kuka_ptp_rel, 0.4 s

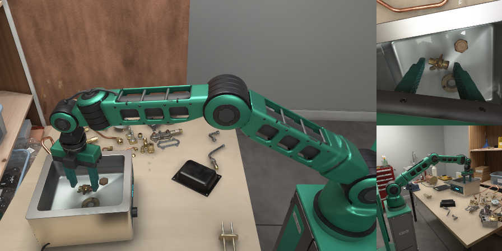R joints 4 56 -1 50 -4 73 -79, 1061 -123 89, 0 0 -100, -98 20 0, 60. Camera 774 501 830, -3 -79 -62, -100 1 4

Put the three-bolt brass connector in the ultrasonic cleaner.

PTP_REL {A1 0.32, A2 -3.70, A3 0.48, A4 -4.11, A5 -0.77, A6 8.31, A7 0.83}
